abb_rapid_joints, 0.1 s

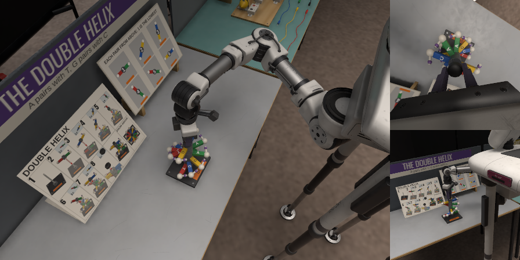R joints 38 98 -81 115 -79 95 -140, 650 154 976, 1 0 -100, -61 79 0, 33. Torso joints 625. Base. Camera 386 610 1803, 26 -50 -83, -89 -45 0
MoveAbsJ [37.6,98.0,-80.8,114.9,-79.1,94.8,-139.5], vmax, fine, tool0;
g_MoveTo 32.9;
Set_torso [625.4];
Set_base [0.0,0.0,0.0];

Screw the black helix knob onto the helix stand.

MoveAbsJ [37.3,98.0,-80.9,114.9,-79.1,94.7,-139.2], vmax, fine, tool0;
g_MoveTo 0.0;
Set_base [-0.2,0.2,0.0];
